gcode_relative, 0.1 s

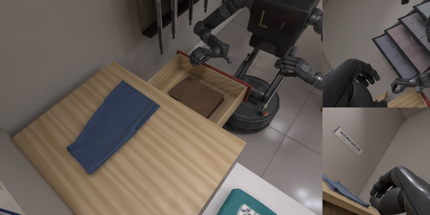R 511 -237 239, 86 -30 -41, 38 -15 91, 0, tips 16 42 123, 21 55 124, 4 55 124, -12 54 121, -27 56 109. L 425 170 377, 0 -82 -57, 0 57 -82, 43, tips 15 -18 124, 21 -76 126, 4 -76 125, -13 -76 122, -28 -79 110. Base. Camera 1296 251 1110, -41 -41 -81, -64 77 -6

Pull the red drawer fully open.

T1 G91 G1 X2.1 Y-9.5 Z0.5 A0.4 B1.7 C-1.4 S0.0
T1 M100 (index) 0.0 -1.0 0.4
T2 G91 G1 X0.0 Y0.0 Z0.0 A0.0 B0.0 C0.0 S43.5
